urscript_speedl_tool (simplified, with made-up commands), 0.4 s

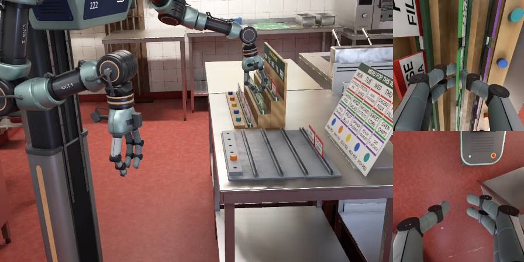R -180 425 932, 0 100 0, 32 0 95, 26, tips 0 -22 146, 12 21 147, -12 21 147. L 239 473 1758, 19 98 1, -98 19 0, 0, tips 0 9 145, 12 -8 146, -12 -7 147. Base. Camera 594, -1 35 94, 100 4 0

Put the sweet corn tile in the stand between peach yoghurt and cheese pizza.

right: speedl(in_tool([0.000, 0.000, 0.000, 0.00, 0.00, 0.00]), a=5)
right: rq_move(203)
right: set_thumb([0.000, 0.000, 0.000])
right: set_index([0.000, 0.000, 0.000])
right: set_middle([0.000, 0.000, 0.000])
left: speedl(in_tool([-0.005, 0.000, 0.010, 0.10, 0.04, -0.16]), a=5)
left: rq_move(255)
left: set_thumb([0.000, 0.000, 0.000])
left: set_index([0.000, 0.000, 0.000])
left: set_middle([0.000, 0.000, 0.000])
set_base([0.000, 0.000, 0.000])
